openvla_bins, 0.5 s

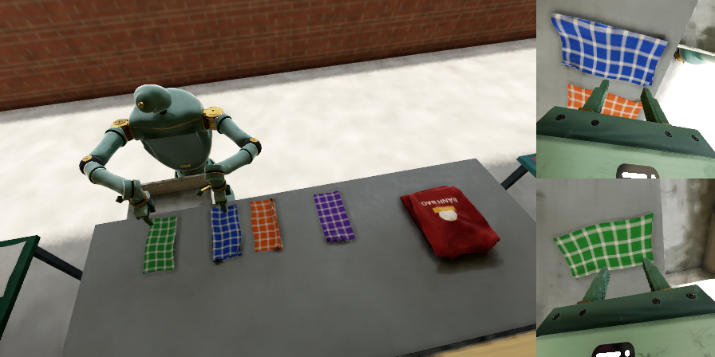R -526 172 1179, 3 62 78, -16 -77 62, 58. L -202 118 1202, 6 66 75, -16 -73 66, 57. Base. Camera 1955, -4 -62 -78

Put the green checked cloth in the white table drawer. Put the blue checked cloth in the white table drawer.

135 178 136 129 131 133 149 123 179 136 137 127 129 148 128 128 128
